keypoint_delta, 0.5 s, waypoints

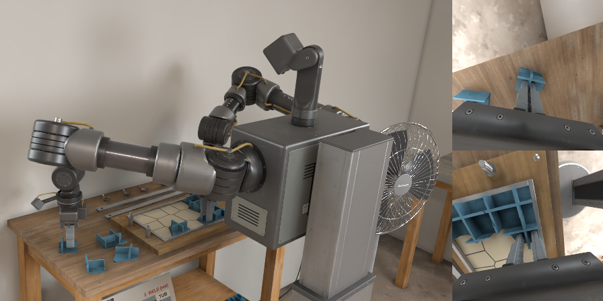R -2 769 1540, 0 100 0, 69 0 -72, 17. L -379 785 1345, 1 100 0, -22 0 97, 3. Base. Camera 808, 3 33 94, 100 -8 0

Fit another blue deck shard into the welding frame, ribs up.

R526457527507501505508500506 L552441554509500494488500503 B500500500
